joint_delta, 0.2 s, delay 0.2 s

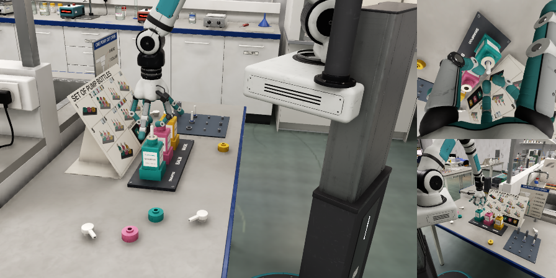R joints -34 37 115 1 27 20, 445 267 177, 0 1 -100, 97 24 0, 22, tips 0 -19 133, 111 -36 131, 11 15 133, -11 15 133, -113 -37 129. Torso joints 868. Base. Camera -357 1007 633, 56 -71 -42, -77 -63 4

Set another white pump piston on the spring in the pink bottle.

R608461510502530374501t500500500i503499497m500500500r500501499l500500500 B500500500
